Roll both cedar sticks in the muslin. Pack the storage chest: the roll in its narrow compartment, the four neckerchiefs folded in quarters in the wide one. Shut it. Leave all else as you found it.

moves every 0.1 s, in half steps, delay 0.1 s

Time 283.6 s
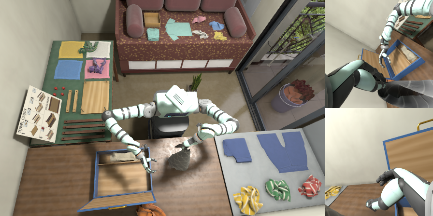C563 R514817299587550493492500400050t513509604i518570605m503571605e429799380 L560777321502598482593505535000t512467605i520458605m504456606e641770361

L502496504
hold
hold
R504496502
L504498504
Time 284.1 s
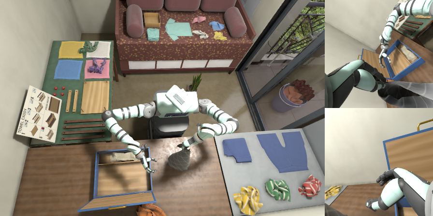C563 R515816299586550493492500400050t513509604i518570605m503571605e429799380 L560777321502598482593505535000t512467605i520458605m504456606e641770361

hold
hold
hold
hold
hold
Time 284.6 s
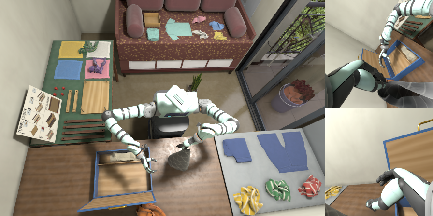C563 R515816299586550493492500400050t513509604i518570605m503571605e429799380 L561777321502598482593505535000t512467605i520458605m504456606e641770361

hold
hold
hold
hold
hold
